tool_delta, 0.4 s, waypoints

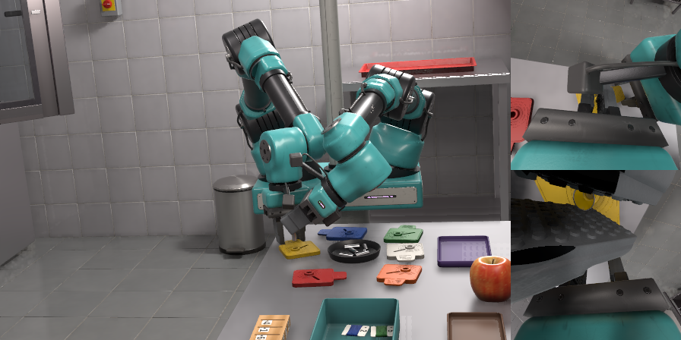R 28 558 1727, 2 100 -7, -98 1 -21, 33. L 31 506 1651, -81 57 15, 20 3 98, 9. Camera 572, -2 23 97, 100 8 0

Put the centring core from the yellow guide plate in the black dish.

R500500500500500500467 L478492468507500494497
